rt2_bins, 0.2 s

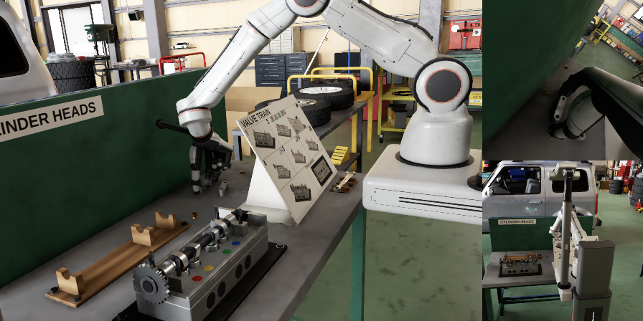R 719 11 25, 13 2 -99, 14 -99 0, 94, tips 21 9 177, 34 124 178, 9 124 178, -14 57 94, -31 55 84. Base. Camera -13 1051 476, 47 -83 -29, -88 -48 -6

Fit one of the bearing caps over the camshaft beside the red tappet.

0 128 128 128 128 128 128 102 128 134 128 128 124 128 128 124 128 128 128 128 128 128 128 128 128 128
